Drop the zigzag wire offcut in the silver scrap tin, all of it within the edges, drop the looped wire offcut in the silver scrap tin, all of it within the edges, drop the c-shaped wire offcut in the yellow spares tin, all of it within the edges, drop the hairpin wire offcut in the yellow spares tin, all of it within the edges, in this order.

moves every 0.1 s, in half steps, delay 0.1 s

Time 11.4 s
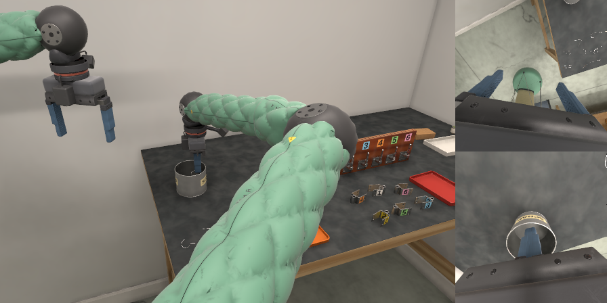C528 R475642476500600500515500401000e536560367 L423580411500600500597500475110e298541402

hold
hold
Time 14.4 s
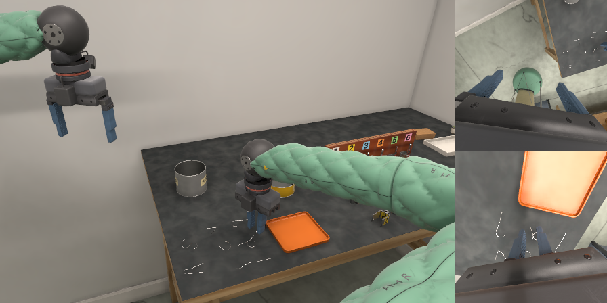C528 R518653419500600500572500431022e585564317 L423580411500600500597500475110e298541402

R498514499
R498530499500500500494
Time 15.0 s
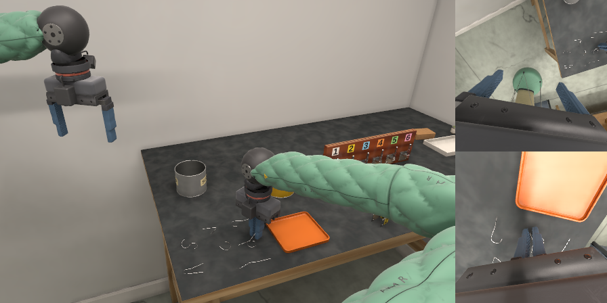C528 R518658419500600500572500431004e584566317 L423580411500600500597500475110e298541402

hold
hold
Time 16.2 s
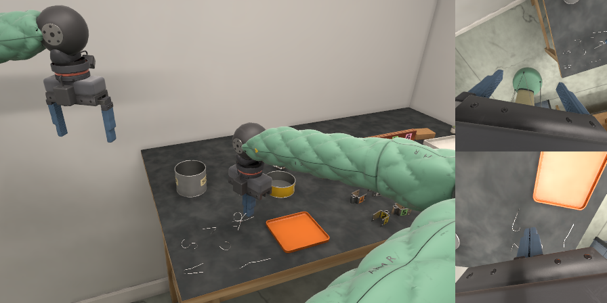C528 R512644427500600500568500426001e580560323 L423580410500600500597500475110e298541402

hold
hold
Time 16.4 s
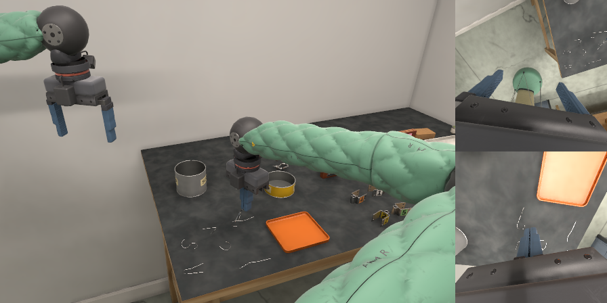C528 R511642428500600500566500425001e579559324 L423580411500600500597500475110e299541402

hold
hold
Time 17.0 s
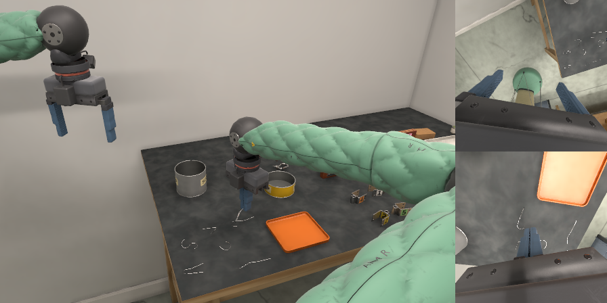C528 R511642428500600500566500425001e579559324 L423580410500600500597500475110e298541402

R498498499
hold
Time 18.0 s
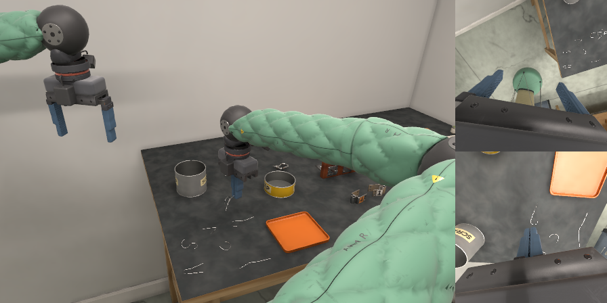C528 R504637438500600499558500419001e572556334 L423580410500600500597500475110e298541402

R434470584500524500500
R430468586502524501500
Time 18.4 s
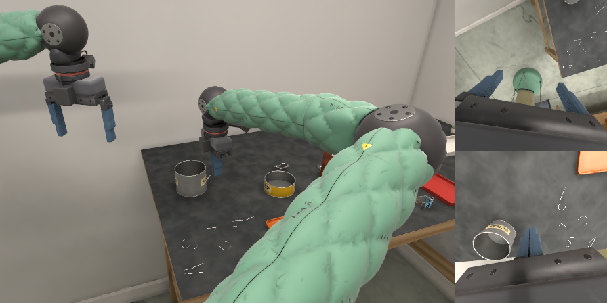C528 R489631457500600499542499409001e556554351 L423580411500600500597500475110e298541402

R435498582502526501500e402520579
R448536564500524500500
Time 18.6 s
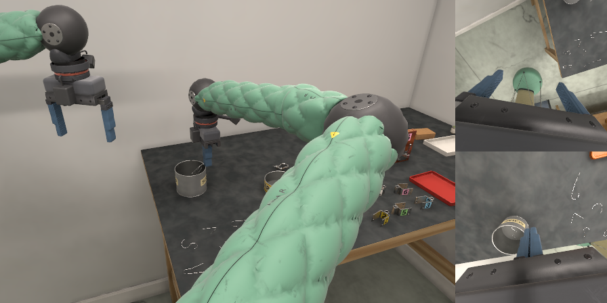C528 R482629466500600500534500406001e546553358 L423580410500600500597500475110e298541402

R465566544501522498500 L502498497
R485576521503516499500
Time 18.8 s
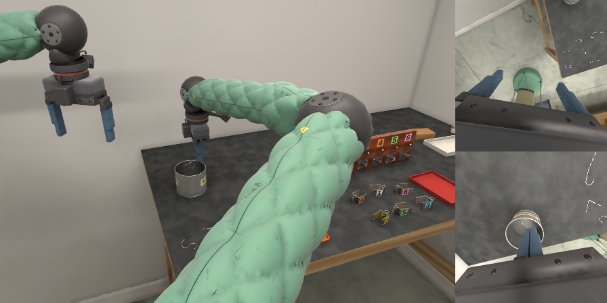C528 R476632474500600499525499403001e538555365 L422580411500600500597500475110e298541402

R499564506502508501500
R504538498502504501500
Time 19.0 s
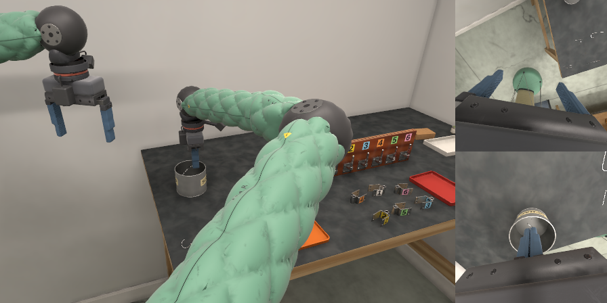C528 R473640477500600499518499402001e534560368 L422580411500600500597500475110e298541402

hold
hold
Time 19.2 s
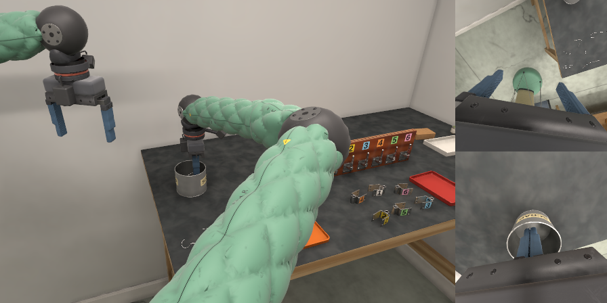C528 R473646478500600499517499401001e534562369 L423580410500600500597500475110e298540402

R499496497
hold
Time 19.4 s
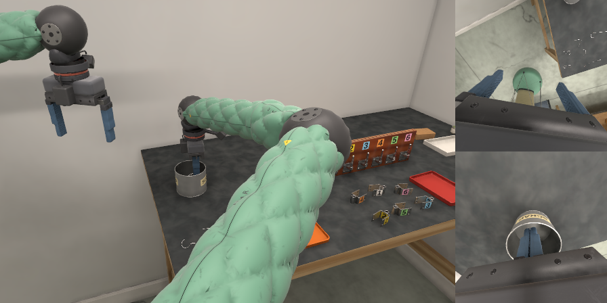C528 R473645477500600500517500401001e535562369 L423580410500600500597500475110e298540401

hold
hold
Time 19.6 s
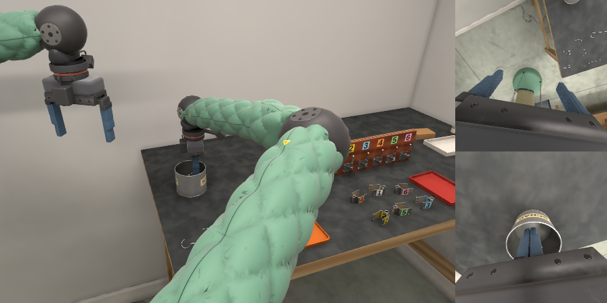C528 R473646478500600500517500401001e534562369 L423580410500600500597500475110e298541402

R505498496
R506496494
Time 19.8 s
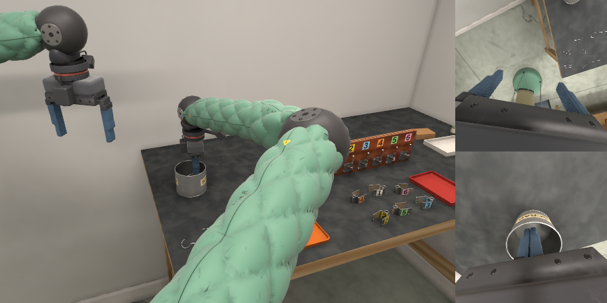C528 R473646478500600500517500401001e534562369 L423580411500600500597500475110e298541402

R505496496
hold
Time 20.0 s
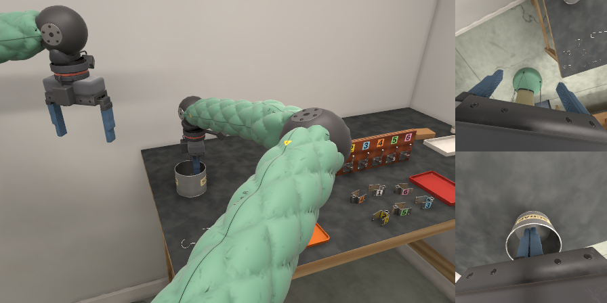C528 R474646477500600500517500401001e535562368 L423580410500600500597500475110e298541402

hold
hold
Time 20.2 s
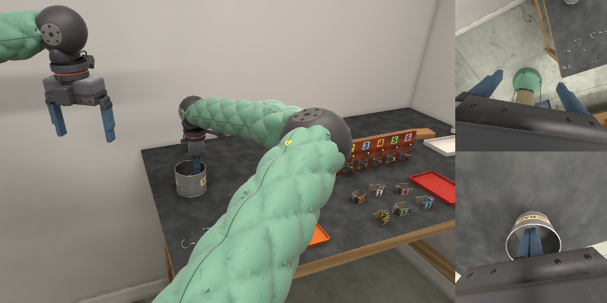C528 R474646477500600500517500401001e535562368 L423580410500600500597500475110e298541402

hold
hold
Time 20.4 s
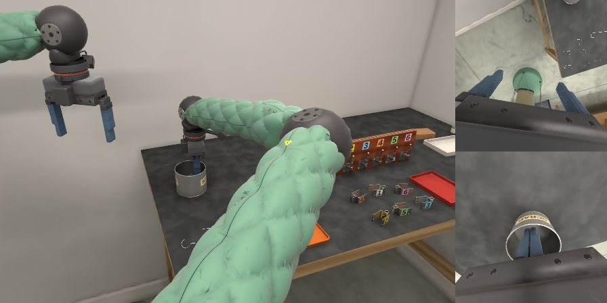C528 R474646477500600500517500401001e535562368 L423580410500600500597500475110e298541402

hold
R501496498500500500521
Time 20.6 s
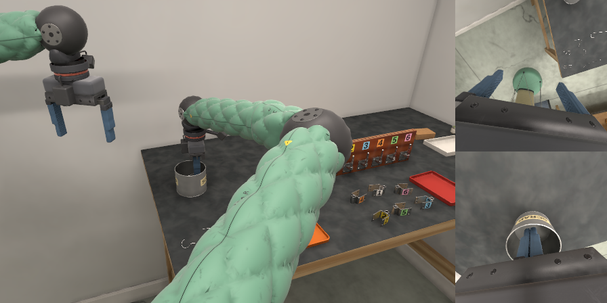C528 R474646477500600500517500401001e535562368 L423580410500600500597500475110e298541402

hold
hold
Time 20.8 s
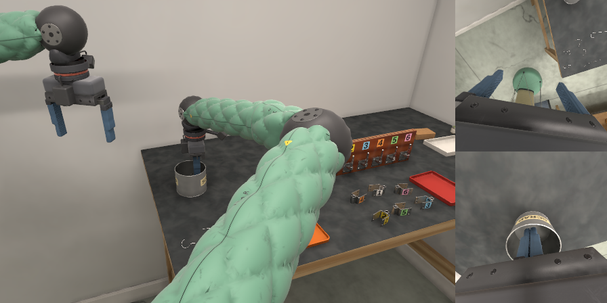C528 R474646477500600500517500401001e535562368 L423580410500600500597500475110e298541402

hold
hold
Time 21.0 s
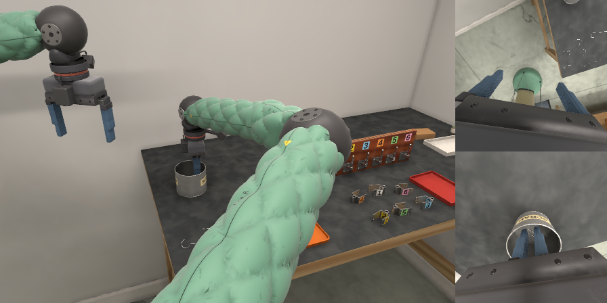C528 R474646478500600500517500401022e535562368 L423580410500600500597500475110e298541402

hold
hold
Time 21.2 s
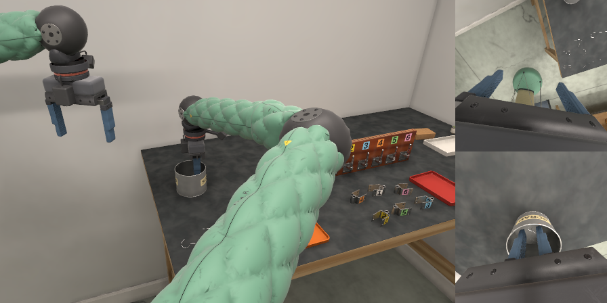C528 R474646477500600500517500401022e535562368 L423580410500600500597500475110e298541402

hold
hold
hold
R500496496
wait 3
R501462494500504500500
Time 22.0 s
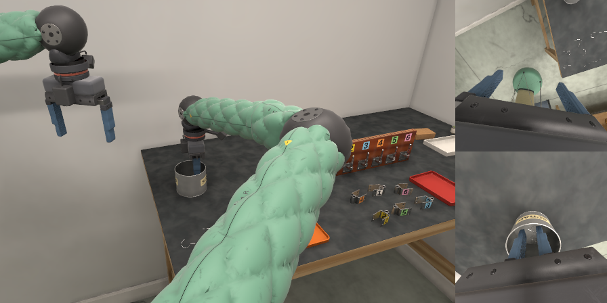C528 R474645477500600500517500401022e535562368 L423580410500600500597500475110e298541402

R505432484500510500500
R514434457502516501500e520466482
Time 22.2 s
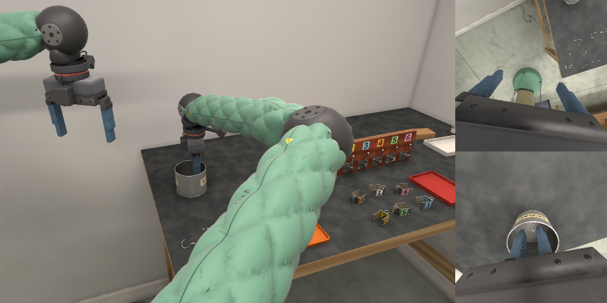C528 R474641477500600500514500401022e535561368 L423580411500600500597500475110e298541402

R523466425500520500500
R530494406500522500500
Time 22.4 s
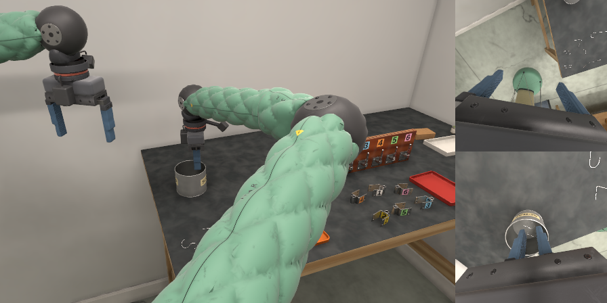C528 R476635471500600500508500400022e539556365 L423580410500600500597500475110e298541402

R533512394500524500500
R535520390500526500500 L503498499
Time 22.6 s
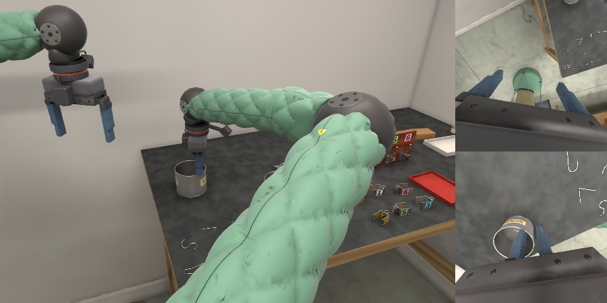C528 R479636461500600501500501400022e546553359 L423580410500600500597500475110e298541402

R532520391499526502500
R534520388497526501500e560500442
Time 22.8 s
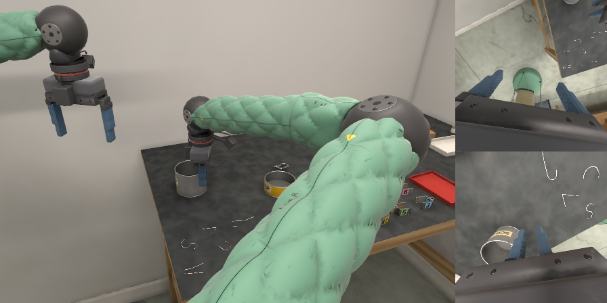C528 R482638450500600501490501400022e554552352 L423580410500600500597500475110e298541402

R532518387497524501500e555498442
R531516388500524500500
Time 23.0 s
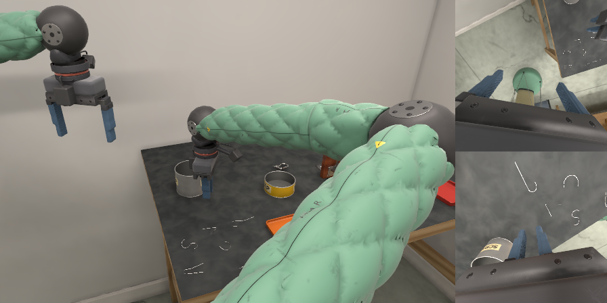C528 R486640438500600500481500402022e561551344 L423580410500600500597500475110e298541402

R533520389500526500500
R530522395497526501500
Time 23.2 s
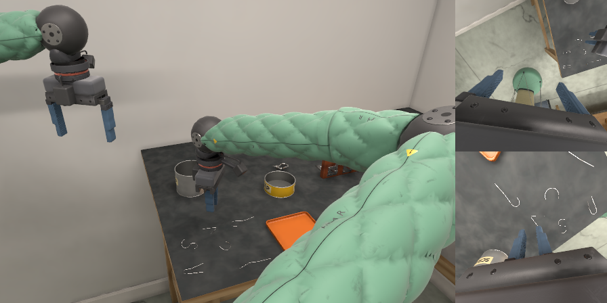C528 R489642426500600501472501404022e568550336 L423580410500600500597500475110e298541402

R529528401497524501500e541514447
R521540426498520499500
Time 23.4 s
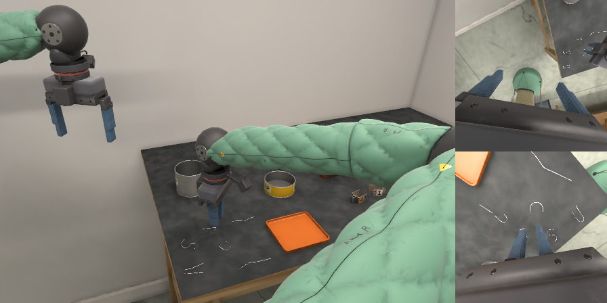C528 R492645415500600500463500407022e574551329 L423580410500600500597500475110e298541402

R512544456498514499500
R504530481500508500500
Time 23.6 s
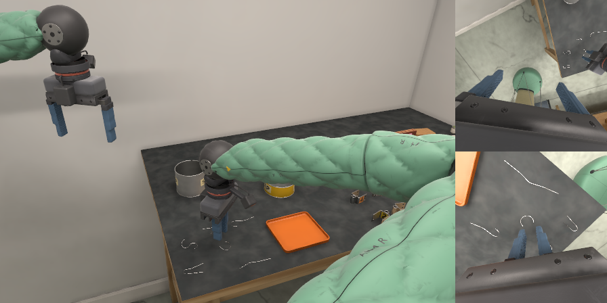C528 R494650408500600500457500410022e578552323 L423580410500600500597500475110e298541402

R500510493
hold
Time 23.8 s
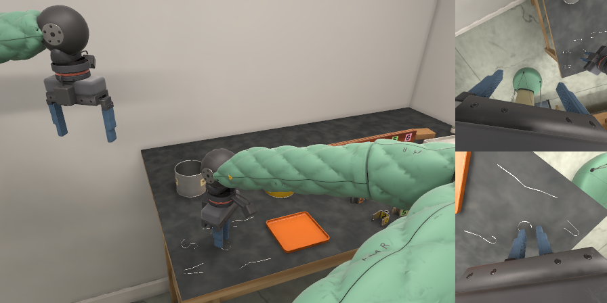C528 R495653407500600501455500411022e579554322 L423580411500600500597500475110e299541402

hold
hold
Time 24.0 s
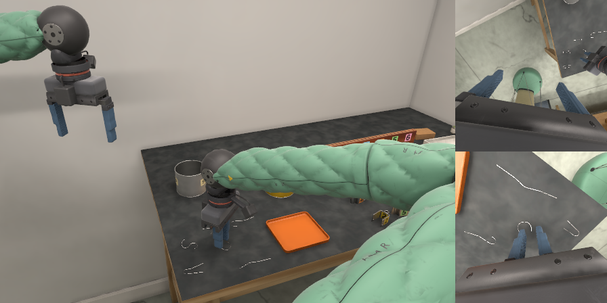C528 R495653407500600500455500411022e579554322 L423580410500600500597500475110e299541402

hold
hold
R495498501
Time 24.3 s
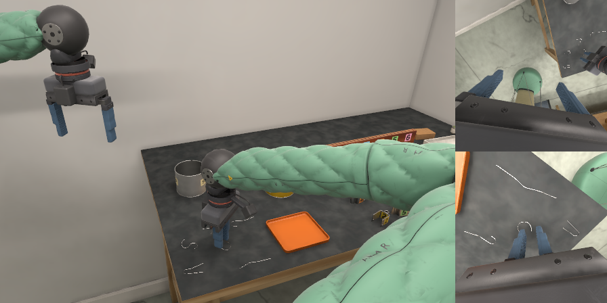C528 R495652407500600500455500411022e579554322 L423580410500600500597500475110e299541402

hold
hold
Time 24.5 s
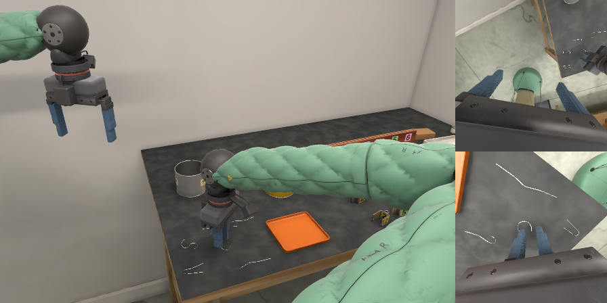C528 R495653407500600500455500411022e579554323 L423580410500600500597500475110e298541402

R498496499
hold
R498502499500500500494
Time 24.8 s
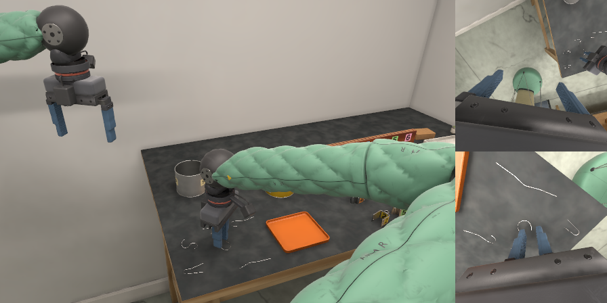C528 R494653407500600500455500411022e579554323 L423580410500600500597500475110e298541402

R498518499
R498530499
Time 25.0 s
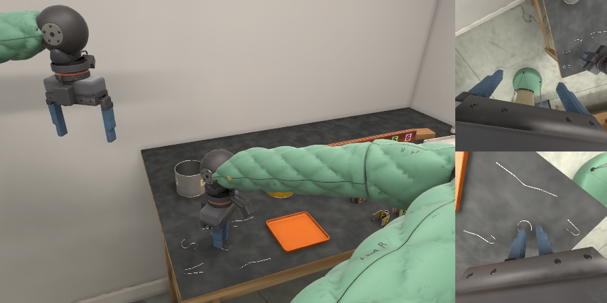C528 R494653407500600500455500411022e579554323 L423580410500600500597500475110e298541402

R498526499
R498514499500500500494
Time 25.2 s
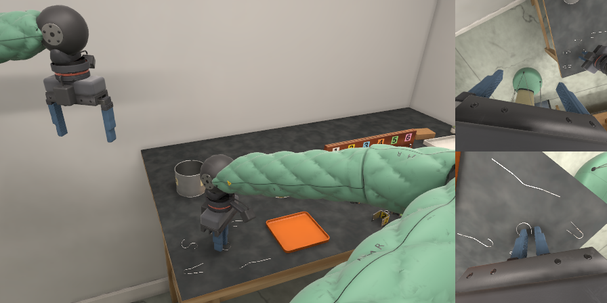C528 R494657408500600500455500411016e579556324 L423580410500600500597500475110e298541402

hold
R498498496500500500497
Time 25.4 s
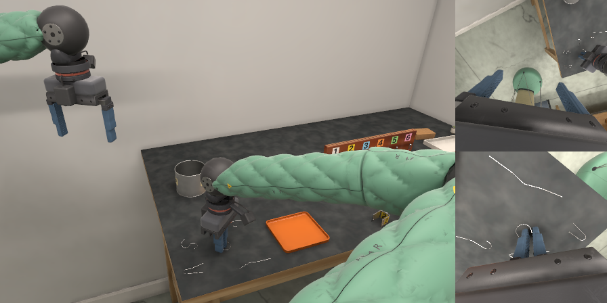C528 R494659408500600500455500411009e579557325 L423580410500600500597500475110e298541402

hold
R498496499500500500497
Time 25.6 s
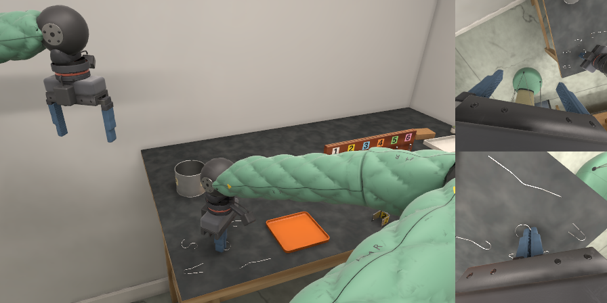C528 R494658407500600500455500411003e579557325 L423580410500600500597500475110e298541402

hold
R500492500
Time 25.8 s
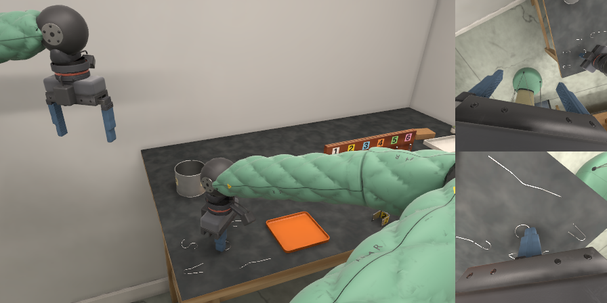C528 R494658408500600500455500411000e579557325 L423580410500600500597500475110e298541402

R502480504e492492509
R508464514500498500500
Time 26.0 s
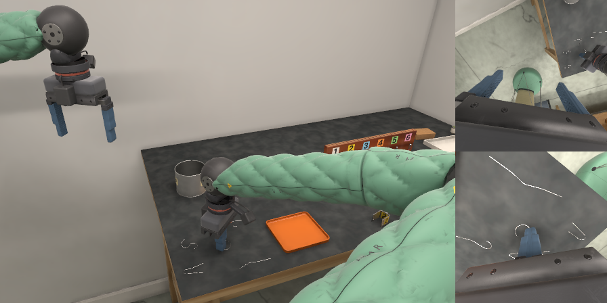C528 R495658408500600500455500411000e579557324 L423580410500600500597500475110e298541402

R519450530500494500500
R530446543500492500500
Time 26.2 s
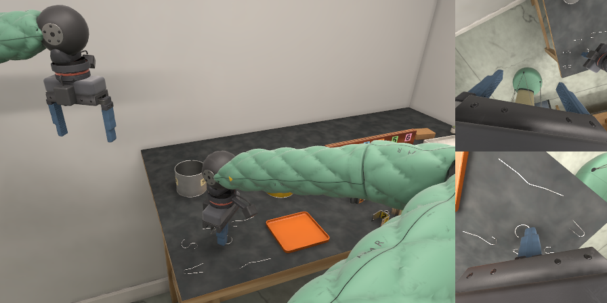C528 R496654410500600500456500410000e578555324 L423580410500600500597500475110e298541402

R537454555501492498500
R537470552501492498500
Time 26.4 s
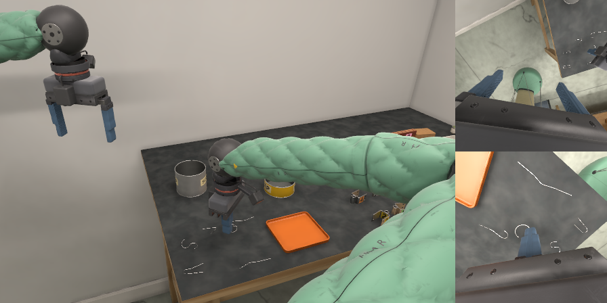C528 R500648415500600500459500409000e578554324 L423580410500600500597500475110e298541402

R521486531
R506492510500498500500e492502514
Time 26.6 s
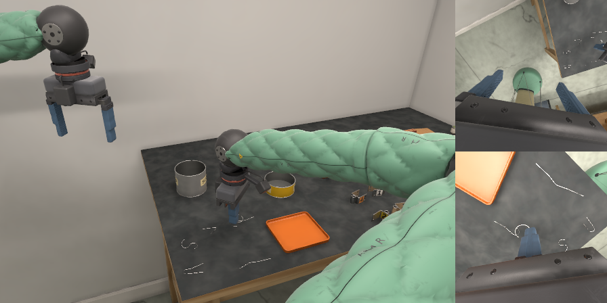C528 R504646421500600500461500408000e578553324 L423580410500600500597500475110e298541402

Re493502512
R498496496
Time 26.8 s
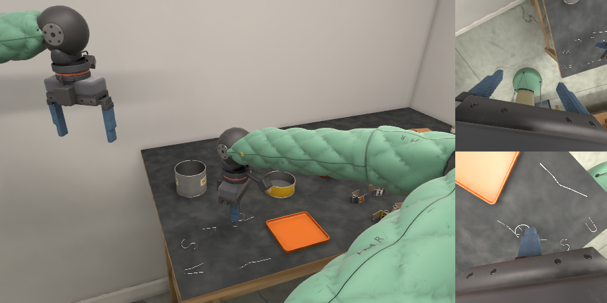C528 R504646421500600500462500408000e578553325 L423580410500600500597500475110e298541402

hold
hold
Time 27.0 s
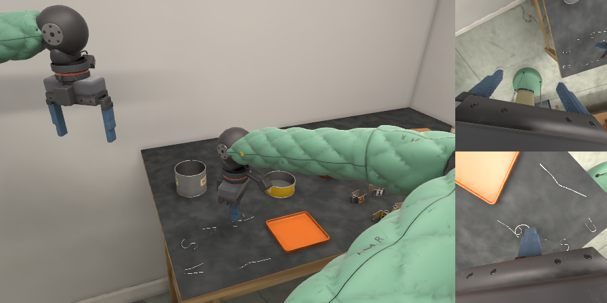C528 R504646421500600500462500408000e578553324 L423580410500600500597500475110e298541402

hold
R499498497
R499498497
hold
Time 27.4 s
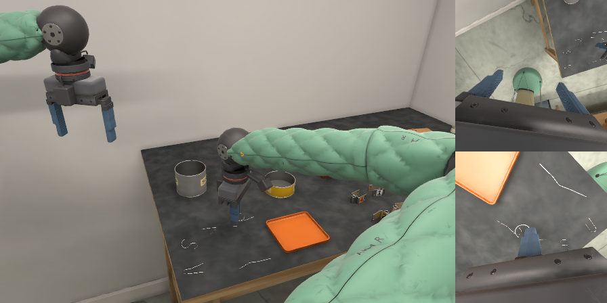C528 R504646421500600500462500408000e578553324 L423580410500600500597500475110e298541402

hold
R519492527500496500500
R538490557500492500500e483508529
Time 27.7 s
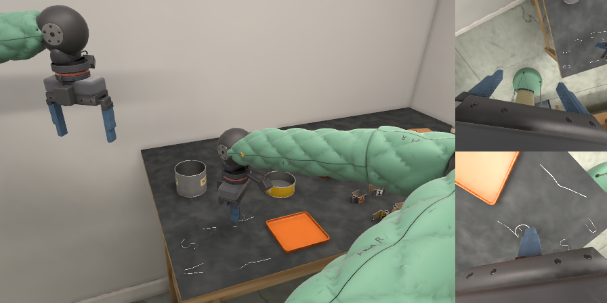C528 R504646421500600500462500408000e578553324 L423580410500600500597500475110e298541402

R552490577500490500500
R557490585501488498500
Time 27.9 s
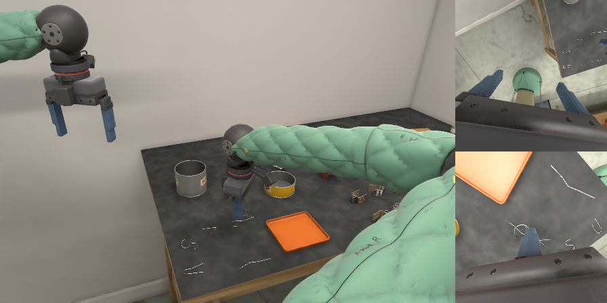C528 R508645427500600500464500407000e577553326 L423580410500600500597500475110e298541402

R560490587501488498500
R561490585500488500500e468520551
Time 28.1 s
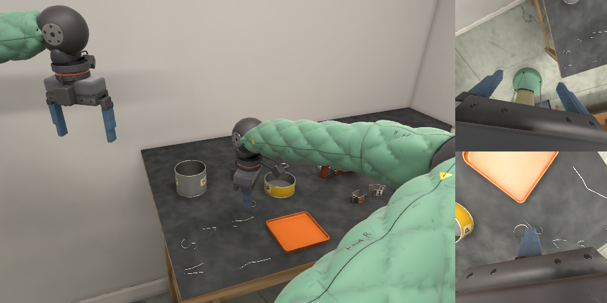C528 R514645436500600500468500405000e575555329 L423580411500600500597500475110e298541402

R561490585500488500500e463520555
R558490586503488499500e461528558
